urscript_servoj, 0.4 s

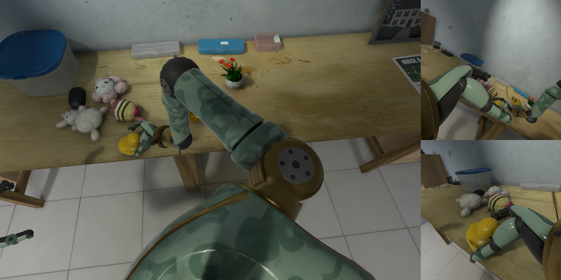R joints 96 10 6 100 162 -61 -126, 472 -134 799, 41 64 -65, 84 -54 0, 81, tips 13 -11 103, 18 89 104, 3 90 106. L joints 141 59 11 118 54 -35 -66, 380 107 1036, -17 -95 -26, -98 18 -3, 81, tips 12 11 103, 17 -89 104, 4 -89 105. Torso joints 676. Camera 97 -48 1397, 28 -36 -89, -78 -63 0
servoj([1.6781, 0.1815, 0.0963, 1.7485, 2.8332, -1.0620, -2.1966]) # right
rq_move(0) # right
set_thumb([0.013, -0.011, 0.103]) # right
set_index([0.018, 0.089, 0.104]) # right
set_middle([0.003, 0.090, 0.106]) # right
servoj([2.4683, 1.0339, 0.1936, 2.0526, 0.9493, -0.6109, -1.1550]) # left
rq_move(0) # left
set_thumb([0.012, 0.011, 0.103]) # left
set_index([0.017, -0.089, 0.104]) # left
set_middle([0.004, -0.089, 0.105]) # left
set_torso([0.676])

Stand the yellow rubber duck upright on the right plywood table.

servoj([1.6046, 0.1447, 0.1176, 1.6488, 2.8643, -1.0378, -2.1968]) # right
servoj([2.4690, 1.0351, 0.1934, 2.0541, 0.9491, -0.6107, -1.1558]) # left
